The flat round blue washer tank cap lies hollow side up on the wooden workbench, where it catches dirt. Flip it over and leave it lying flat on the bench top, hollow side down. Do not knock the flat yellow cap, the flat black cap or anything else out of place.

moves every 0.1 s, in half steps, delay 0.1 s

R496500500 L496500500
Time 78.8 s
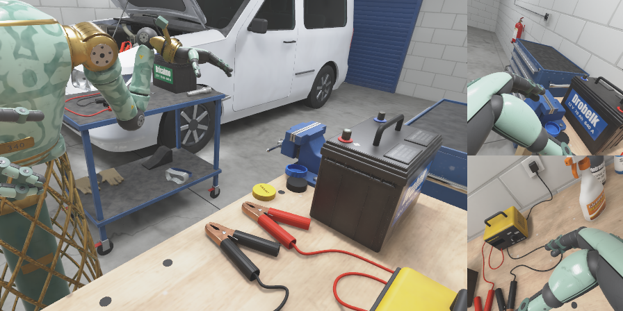C527 R447540327576538552535543417081t513490603i518589604m503590605e360493303 L491541447559542431424500435081t513510603i518411604m503411605e435575446

R496504500 L496504500
R497518499e502518499 L497516499e500518500
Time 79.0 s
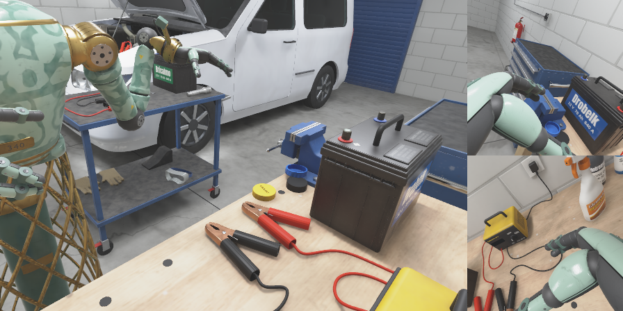C527 R447540327576538552535543417081t513490603i518589604m503590605e360493303 L491541447559542431424500435081t513510603i518411604m503411605e434575446

R497532499e500534500 L497532499e501534502
R498544501e502544499 L498544501e501544497
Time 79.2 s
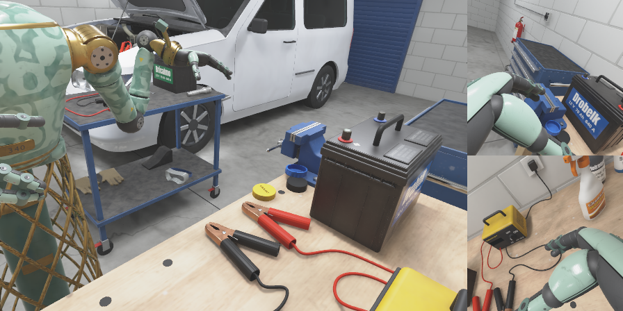C527 R447543327576538552535543417081t513490603i518589604m503590605e360495303 L491544447559542431424500435081t513510603i518411604m503411605e434576446

R498550501e506548494 L498550501e498546492
R496548500e504546495 L497548499e498546492
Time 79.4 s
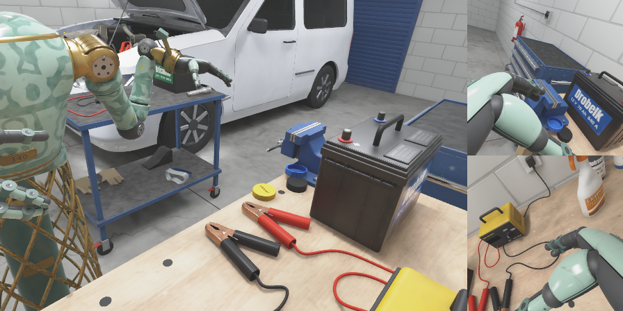C527 R447548327576538552536543417081t513490603i518589604m503590605e360500303 L491549447559542431424500435081t513510603i518411604m503411605e434581446

R496540500e500540500 L496540500e500540500
R496540500e500540500 L496538500e501540502
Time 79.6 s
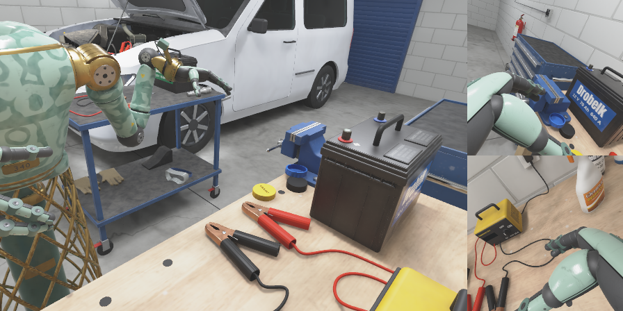C527 R447554327576538552535543417081t513490603i518589604m503590605e360507302 L491556447559542431424500435081t513510603i518411604m503411605e434588445

R496538500e501540502 L496538500e501540502
R497536499e499538503 L497536499e502538503
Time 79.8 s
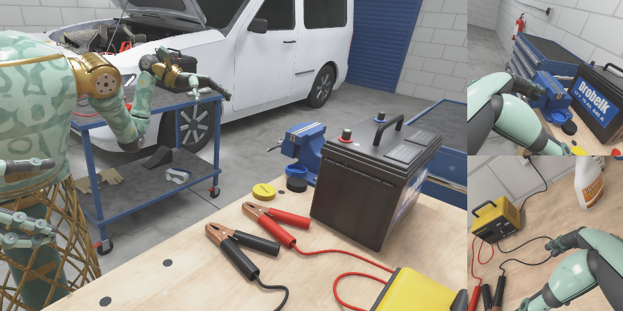C527 R447558327576538552535543417081t513490603i518589604m503590605e360512302 L491560447559542431424500435081t513510603i518411604m503411605e434593445

R497528499e497530506 L497526499e505532513
R498514501e497516506 L497512499e506518510
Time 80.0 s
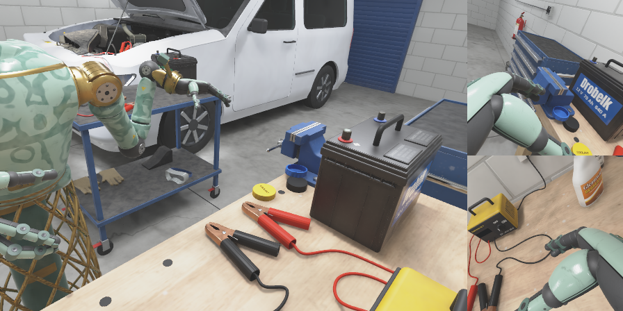C527 R447562327576538552535543417081t513490603i518589604m503590605e360515303 L491563447559542431424500435081t513510603i518411604m503411605e434597446

hold
L497500502
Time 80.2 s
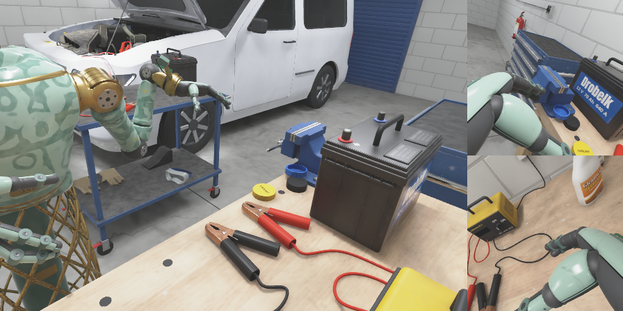C527 R447562327576538552535543417081t513490603i518589604m503590605e359516303 L491563447559542431424500435081t513510603i518411604m503411605e435597447

hold
hold
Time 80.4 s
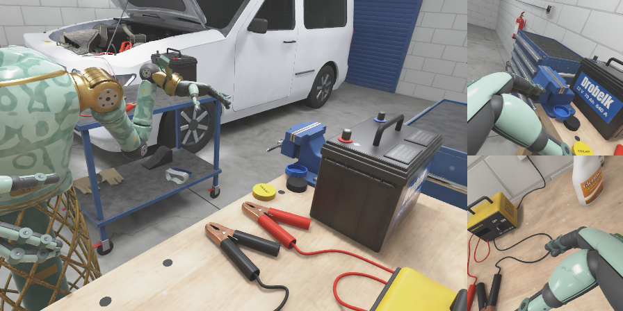C527 R447562327576538552535543417081t513490603i518589604m503590605e360516303 L491563447559542431424500435081t513510603i518411604m503411605e435597446

L508502498507504500500t500497501i500503501m500503500e491496508
L518506495515508503500t500495501i500505501m500505500e484488521
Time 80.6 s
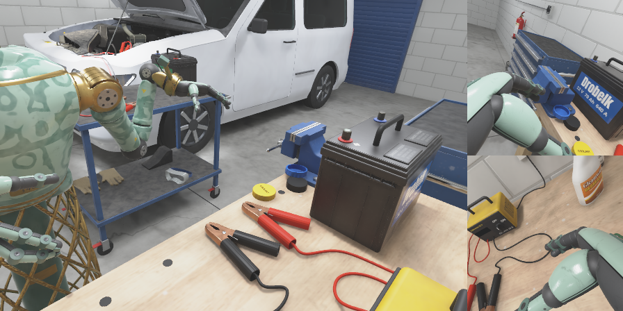C527 R447562327576538552535543417081t513490603i518589604m503590605e360516303 L491564447558543431424500436081t513510603i518411604m503411605e435597446

L528508493524512505500m500505500e496484525
L538508490531516505500t500494500i500505500m500505500
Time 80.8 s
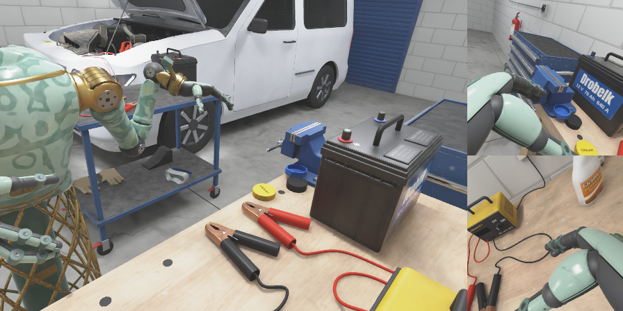C527 R447562327576538552535543417081t513490603i518589604m503590605e360516303 L494565446555549432421503439079t513507604i518415605m503414605e433596449

L544510489532518504500t500498500i500501500m500501500
L546508488532516504500t500491501i500505501m500503500
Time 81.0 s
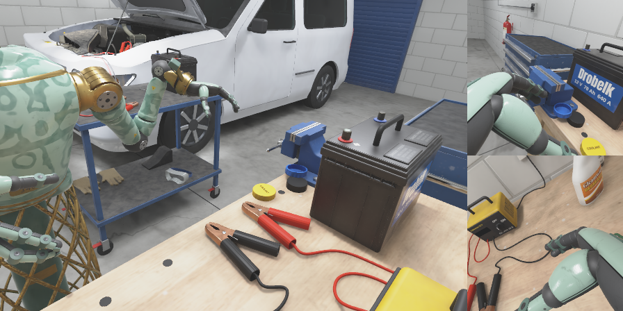C527 R447562327576538552535543417081t513490603i518589604m503590605e360516303 L499566445549558435417509445074t513504604i518418605m503417605e434594452

L546506488532516504500t500499500i500501500
L545506486532516504500t500492501i500505501m500503500
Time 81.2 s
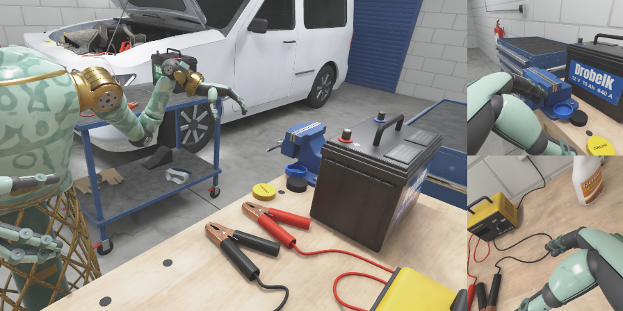C527 R447562327576538552535543417081t513490603i518589604m503590605e360516303 L505567444542569441413514454068t513500605i518420606m503418605e439589456

L547504485533516506500t500502499i500499499m500501500
L549504486533516506500
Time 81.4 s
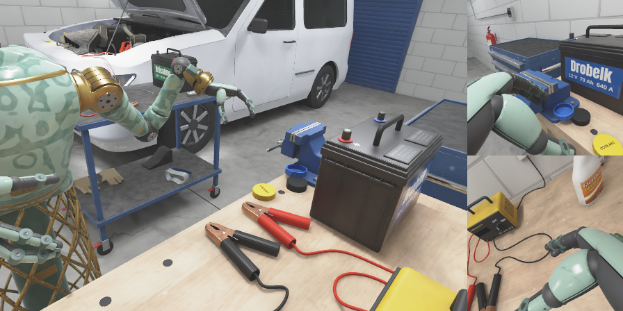C527 R447562327576538552535543417081t513490603i518589604m503590605e360516303 L509568442538575446410517459065t513498605i518421606m503419605e441587457

L549504486531516505500
L548504484531516505500t500502500i500499500
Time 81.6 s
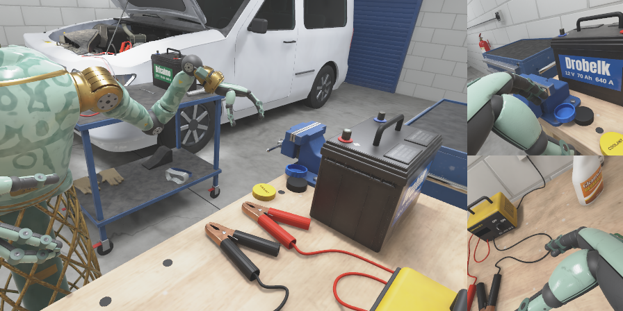C527 R447562327576538552535543417081t513490603i518589604m503590605e359516303 L515569441533582454407519467068t513500604i518420605m504419605e445583460

L547506485532516504500
L547506485532518504500
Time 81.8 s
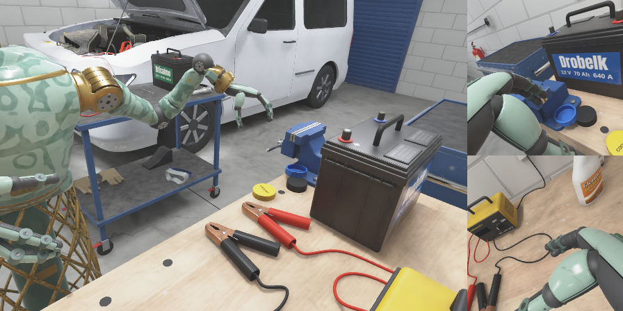C527 R447562327576538552535543417081t513490603i518589604m503590605e359516303 L521570440528588462405520476070t513502604i518419605m503419605e449578461

L547506485532518504500
L545506486532516504500
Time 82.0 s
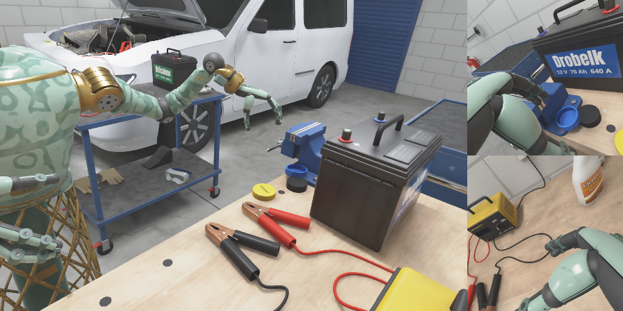C527 R447562327576538552535543417081t513490603i518589604m503590605e359516303 L528571438522594474403520487070t513502604i518419605m503419605e456571462

L543506487532516504500
L542508485531516505500
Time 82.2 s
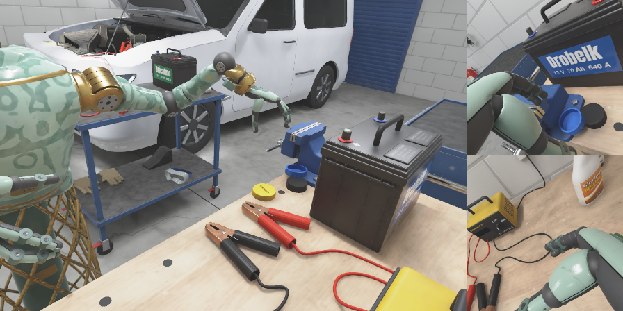C527 R447562327576538552535543417081t513490603i518589604m503590605e359516303 L531572437520596482402519493070t513502604i518419605m504419605e458568462

L540512486530516504500
L537514488532518503500
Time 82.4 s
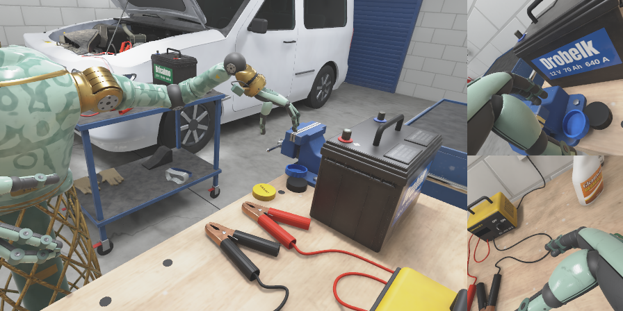C527 R447562327576538552535543417081t513490603i518589604m503590605e359516303 L536574436516598493401517502070t513502604i518419605m504419605e462563461

L533514490532518504500
L532516491531516505500
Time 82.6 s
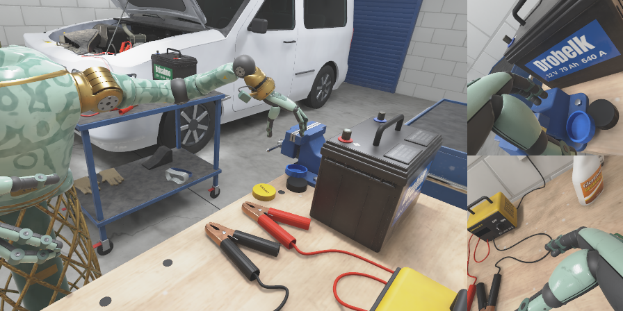C527 R447562327576538552535543417081t513490603i518589604m503590605e359516303 L542576435514599507402513513070t513502604i518419605m504419605e467556459

L529520490531516505500
L526524492531516505500
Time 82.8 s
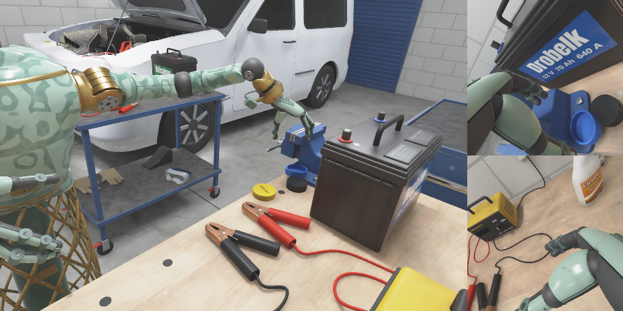C527 R447562327576538552535543417081t513490603i518589604m503590605e359516303 L545578434512598518402509520070t513502604i518419605m503419605e470551457

L525534495528514505500
L522542499523512503500
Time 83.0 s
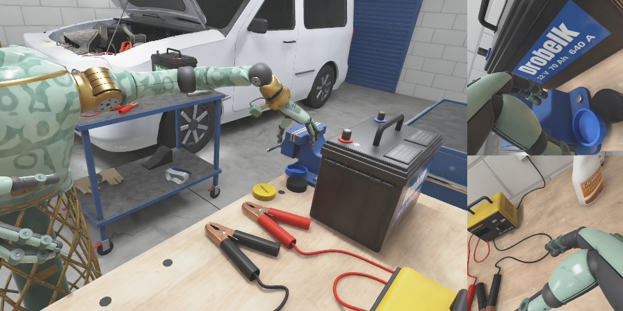C527 R447562327576538552535543417081t513490603i518589604m503590605e359516303 L548581434511596526403505525070t513502604i518419605m503419605e471549455

L515542503512508500500
L505534504
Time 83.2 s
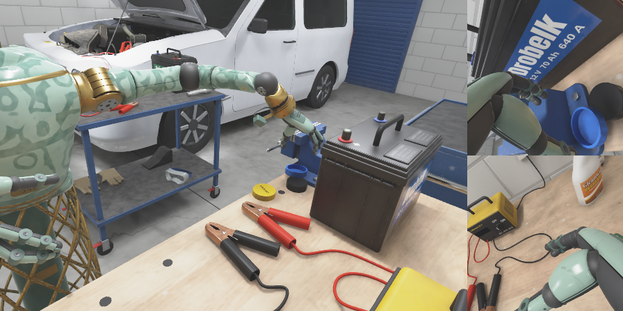C527 R447562327576538552535543417081t513490603i518589604m503590605e359516303 L551586434511594533404502529070t513502604i518419605m504419605e474546452

L498518504
hold
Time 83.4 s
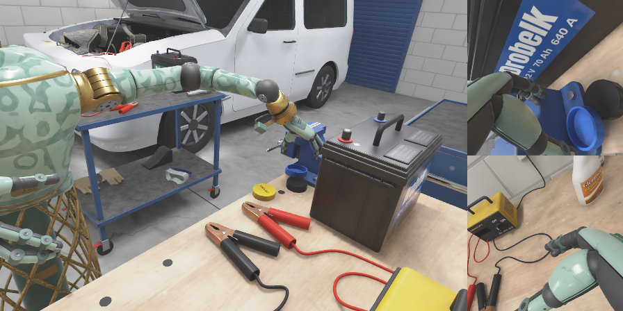C527 R447562327576538552535543417081t513490603i518589604m503590605e359516303 L552589435512594533405502530070t513502604i518419605m503419605e474546452

hold
L495500499
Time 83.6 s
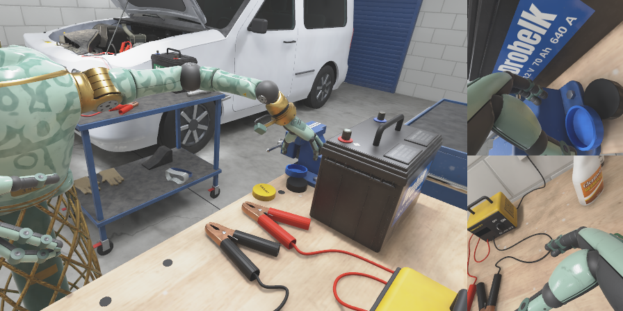C527 R447562327576538552535543417081t513490603i518589604m503590605e359516303 L551589435512594533404502530070t513502604i518419605m504419605e474546452

hold
L496500500
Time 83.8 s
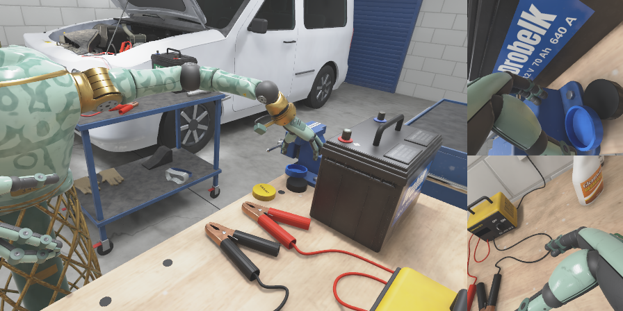C527 R447562327576538552535543417081t513490603i518589604m503590605e359516303 L551589434512594533404502530070t513502604i518419605m503419605e474546452

L495512503
L496526505
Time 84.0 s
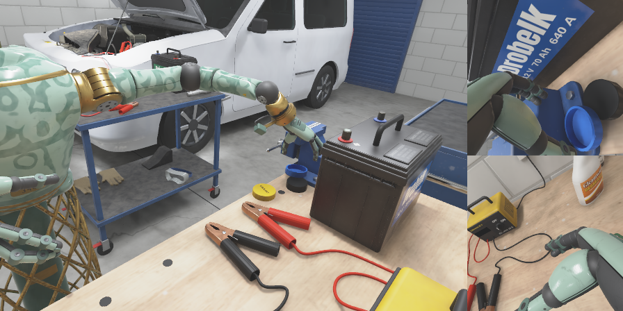C527 R447562327576538552535543417081t513490603i518589604m503590605e359516303 L552590434512594533404502530070t513502604i518419605m503419605e474546452

L497536506
L495540507
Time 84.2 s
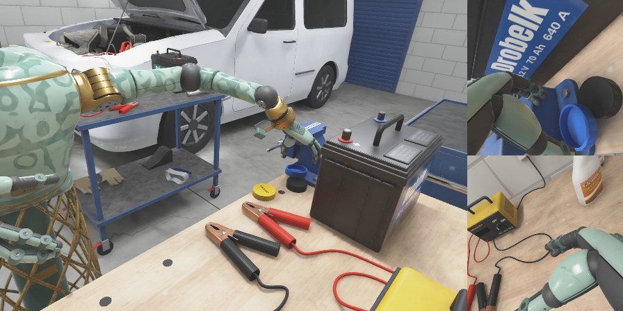C527 R447562327576538552535543417081t513490603i518589604m503590605e359516303 L552595435512594533404502529070t513502604i518419605m503419605e474546452

L495536507
L497530506
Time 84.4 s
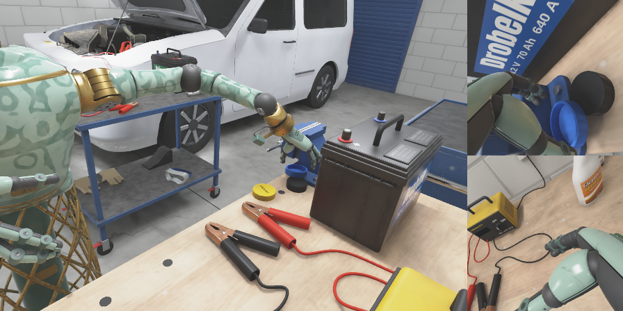C527 R447562327576538552535543417081t513490603i518589604m503590605e359516303 L552598436512594533404502529070t513502604i518419605m503419605e474547451

L498522504
L497516502
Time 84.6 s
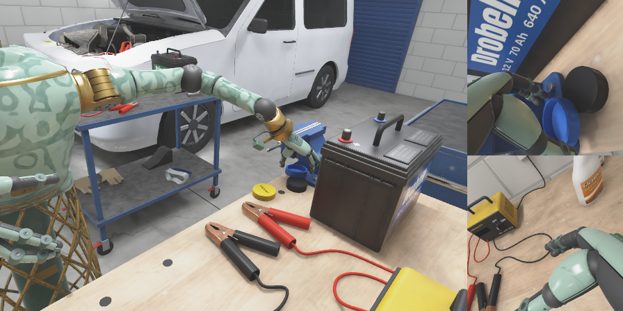C527 R447562327576538552535543417081t513490603i518589604m503590605e359516303 L552601437512594533404502529070t513502604i518419605m503419605e475547451

L494510501
L494502501
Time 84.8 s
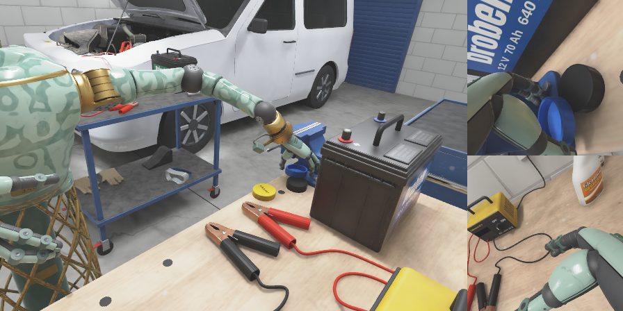C527 R447562327576538552535543417081t513490603i518589604m503590605e359516303 L552603437512594533405502530070t513502604i518419605m503419605e475547450

hold
hold
hold
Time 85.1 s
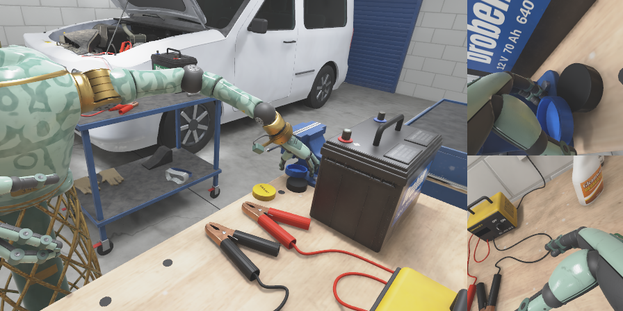C527 R447562327576538552535543417081t513490603i518589604m503590605e359516303 L552603437512594533404502530070t513502604i518419605m503419605e475547450

hold
L493496500
L491496500
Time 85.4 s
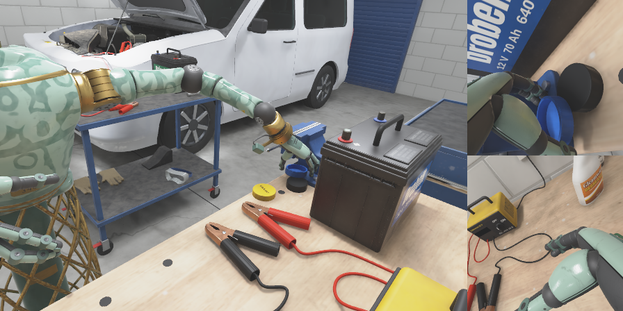C527 R447562327576538552535543417081t513490603i518589604m503590605e359516303 L552603437512594533404502530070t513502604i518419605m504419605e475547450

hold
hold
